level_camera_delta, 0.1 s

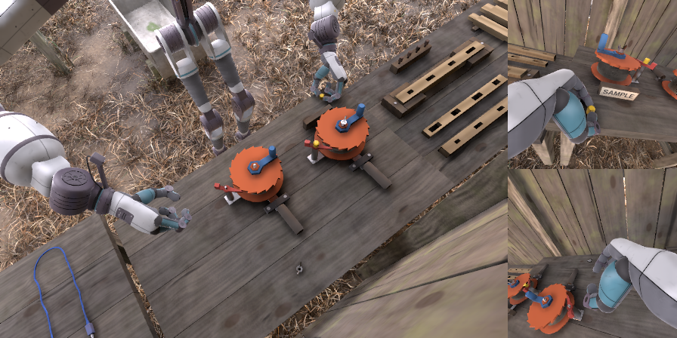R -261 697 268, 62 66 43, 57 0 -82, 16, tips 24 32 133, 26 84 135, 9 54 93. L 156 910 755, -45 71 -53, -77 -1 64, 4, tips 25 -38 133, 27 -73 135, 8 -54 88. Base. Camera 910, -10 88 46, 99 11 0

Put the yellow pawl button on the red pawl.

R500500500500500500501t500499500i500500500m500500500 L500500500500500500496t500498500i500503499m500500496 B500500500
